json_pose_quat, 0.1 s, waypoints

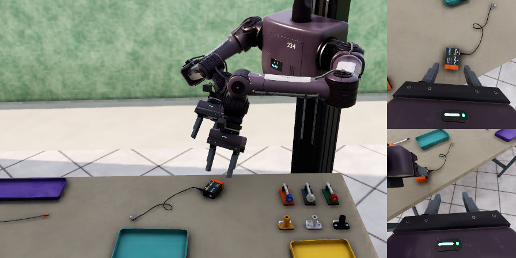R 567 33 85, 72 26 -65, 34 -94 0, 54. L 628 190 60, 50 18 -85, 34 -94 0, 62. Camera 1340 1027 850, -52 -69 -50, -79 62 -4
{"right": {"position": [0.567, 0.033, 0.085], "rotation": [0.073, -0.893, -0.159, -0.415], "gripper": 0.054}, "left": {"position": [0.628, 0.190, 0.060], "rotation": [0.046, -0.946, -0.166, -0.274], "gripper": 0.062}}

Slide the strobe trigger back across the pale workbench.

{"right": {"position": [0.566, 0.034, 0.085], "rotation": [0.073, -0.893, -0.158, -0.415]}, "left": {"position": [0.636, 0.191, 0.023], "rotation": [0.047, -0.947, -0.162, -0.273]}}
